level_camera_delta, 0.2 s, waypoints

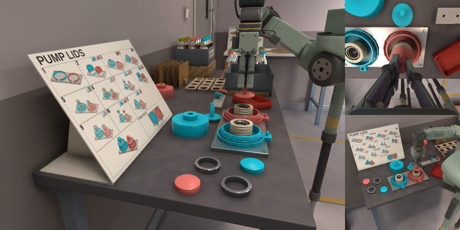R 224 178 756, 0 100 0, 30 0 96, 12. Base. Camera 315, -1 35 94, 100 2 0

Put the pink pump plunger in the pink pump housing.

R499504500500500500497 B500500500
